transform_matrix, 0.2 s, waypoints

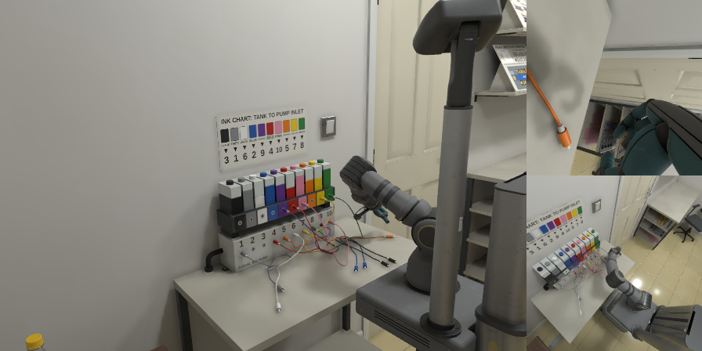R 438 -318 76, -48 -45 -75, 69 -72 -1, 12, tips 14 22 90, 14 57 91, 5 36 63. Base. Camera -467 935 696, 79 -56 -26, -59 -81 -5
matrix: 0.538 0.691 -0.482 0.438 0.525 -0.722 -0.449 -0.318 -0.659 -0.012 -0.752 0.076; gripper: 0.012; thumb: 0.014 0.022 0.090; index: 0.014 0.057 0.091; middle: 0.005 0.036 0.063
base: 0.000 0.000 0.000

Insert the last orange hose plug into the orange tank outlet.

matrix: 0.490 0.717 -0.495 0.433 0.512 -0.697 -0.502 -0.324 -0.705 -0.007 -0.709 0.032
